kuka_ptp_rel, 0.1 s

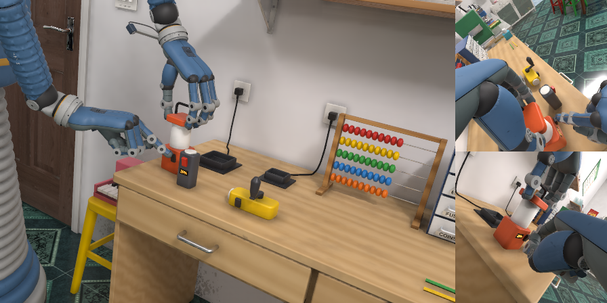R joints 81 -11 29 87 -9 65 -34, 625 182 27, 43 26 -87, 74 45 50, 0, tips 56 123 151, 49 169 198, 9 65 103, -19 60 95. L joints 118 -11 -16 110 -34 35 36, 680 294 170, 0 0 -100, -99 15 0, 69, tips 27 -24 198, 37 -120 200, 7 -120 199, -22 -117 193. Torso joints 400. Camera 1371 -707 489, -44 84 -32, 85 50 16

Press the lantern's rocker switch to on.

L: GRIP(54.7)
L: SET_thumb({thumb_x 0.0, thumb_y -1.0, thumb_z -1.0})
L: SET_index({index_x 0.0, index_y 1.1, index_z 0.1})
